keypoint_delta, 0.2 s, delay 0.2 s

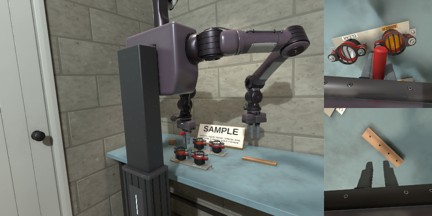R 472 293 971, 0 100 0, 99 0 11, 20. L 118 316 1023, 0 100 -1, -51 0 86, 13. Base. Camera 439, -1 11 99, 100 7 0

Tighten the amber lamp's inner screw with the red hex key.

R500499500 L502500497522501491480501509 B500500500
